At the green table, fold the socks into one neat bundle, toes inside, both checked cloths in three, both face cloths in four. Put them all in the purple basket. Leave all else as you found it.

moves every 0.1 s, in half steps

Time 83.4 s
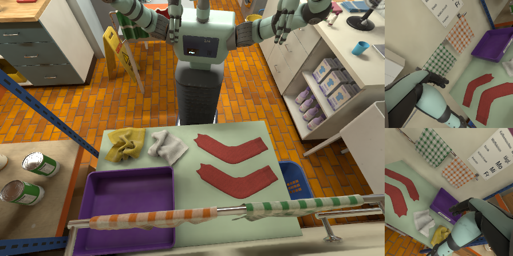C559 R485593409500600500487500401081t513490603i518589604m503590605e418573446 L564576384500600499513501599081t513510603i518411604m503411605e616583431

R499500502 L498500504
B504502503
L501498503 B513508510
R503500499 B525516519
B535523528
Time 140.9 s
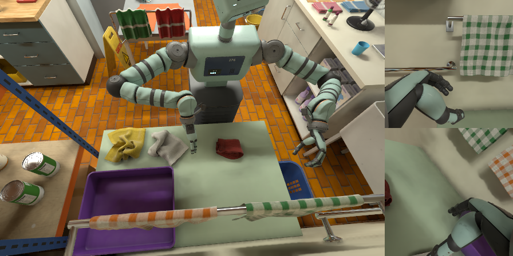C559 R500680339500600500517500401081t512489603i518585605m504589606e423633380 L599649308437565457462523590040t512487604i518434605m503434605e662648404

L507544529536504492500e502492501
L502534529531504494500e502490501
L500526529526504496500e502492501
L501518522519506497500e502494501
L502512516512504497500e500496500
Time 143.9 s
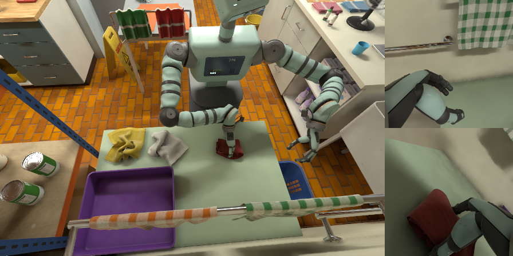C559 R549713346500600495507495400081t512489603i518585605m504589606e474658359 L600659316440577479467500594040t512487604i518434605m503434605e662645405

Ri500504499
Ri500505498
hold
Ri500504499
Rt500503501i501502500m500498500
Ri501501500
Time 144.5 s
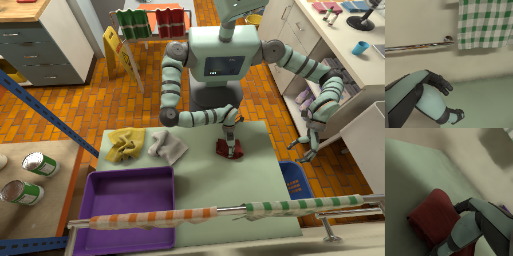C559 R549713346500600495507495400081t512489603i518590604m504589605e474658359 L600659316440577479467500594040t512487604i518434605m503434605e662645405

Rt500505501i500498501m500498500
Rt500501500i500497501m499500500
R498500504t500511502i499491502m500495500
Rt501523503i499484503m500490500
Rt501532502i499480502m500487500
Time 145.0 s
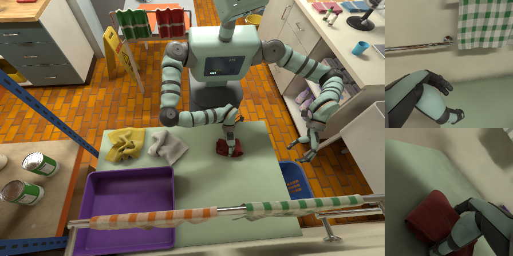C559 R549713347500600495507495400063t512502606i517575608m503581605e474658359 L600659316440577479467500594040t512487604i518434605m503434605e662645405

Rt501529500i500484500m500490500
Rt501522498i500490499m500494500
Rt501514497i500494498m500496500
Rt501515494i500485495m500482498
R499502502502500501500t501506496i500492497m500487498
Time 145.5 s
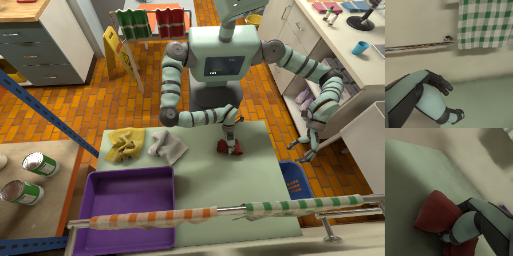C559 R549713346500600495507495400018t513530603i517558606m503564605e474658359 L600659316440577479467500594040t512487604i518434605m503434605e662646405

R498502504t500496499i500496498m500490499
R498500504t500483502i501509500m500505501
Rt500488502i501505500m500502501
Rt500484501i501510500m500506501
Rt500490500i500502500m500501500
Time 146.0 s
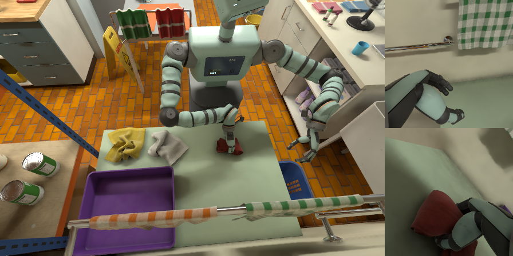C559 R549713347500600496507496400038t513515604i518565605m503565605e474658359 L600659316440577479467500594040t512487604i518434605m503434605e662645405

Rt500491500i500502500m500501500
Rt499500500i500497500m500497500
Rt500507500m500499500
R499500502501500498500t501517498i499493499m500496499
Rt502526494i499487497m500494498
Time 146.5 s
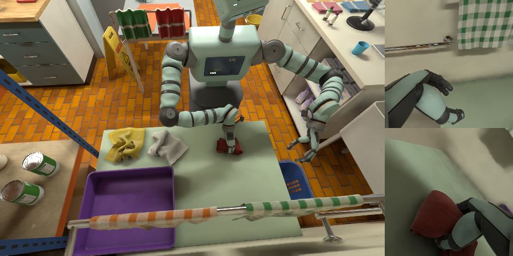C559 R549713347501600497507497400029t513520604i518561605m503562605e474658359 L600659316440577479467500594040t512487604i518434605m503434605e662645405

R499500502500500500500t502528491i499483496m500491497
Rt502520493m500491498
Rt501508498i500493499m500494500
Rt500501501i500496500m500498501
Rt500499502i500497500
Rt500498502i500498500
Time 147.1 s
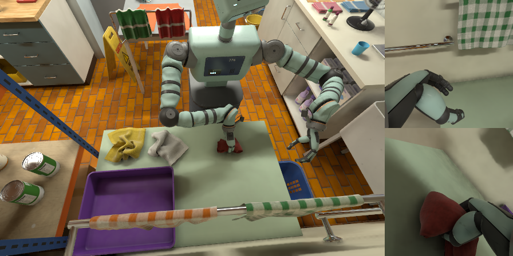C559 R549713347500600497507497400011t513531603i517554604m503554604e474658359 L600659316440577479467500594040t512487604i518434605m503434605e662645405

Rt500498501m500499500
Rt500498501i500499501m500499501
Rt500498501i500500501
Rt500498501
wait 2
R497490501
R497478501
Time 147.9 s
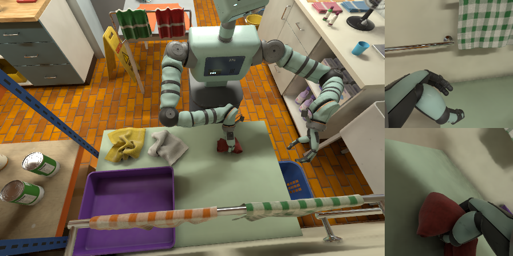C559 R549712347500600497507497400015t512527604i517554605m503554605e474657359 L600659316440577479467500594040t512487604i518434605m503434605e662646405

R497472501
R496472500
R496472500
R494470499
R495470498
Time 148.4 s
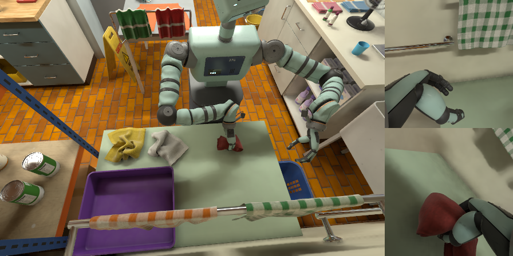C559 R547704346500600497507497400015t512527604i517554605m503554605e473652357 L600659316440577479467500594040t512487604i518434605m503434605e662645405

R495470498
R490468498t500499500
R485466495497502501500
R480462491
R475462487498502499500
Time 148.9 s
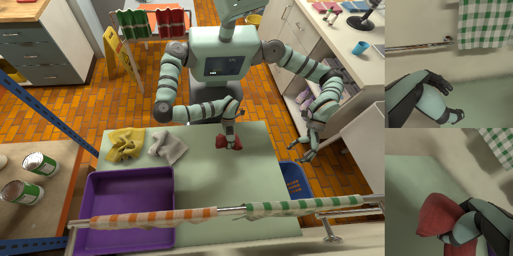C559 R544695344500600495506495400016t512525604i517554605m503554605e469646356 L600659316440577479467500594040t512487604i518434605m503434605e662645405

R470462484496502498500t500501500
R466462483496502500500
R464464482497502501500
R462466481497502501500
R461470480497502501500
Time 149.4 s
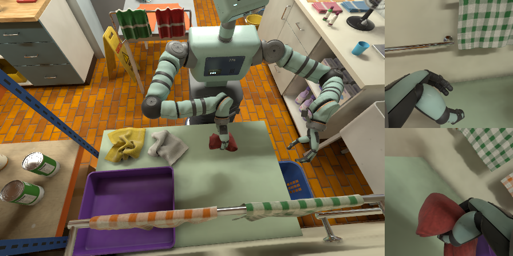C559 R534685339500600492504492400016t512526604i517554605m503554605e459639358 L600659316440577479467500594040t512487604i518434605m503434605e662645405

R460474478497502501500
R460478478496502500500
R460482478496502500500
R456484476496502500500
R452486474496502500500
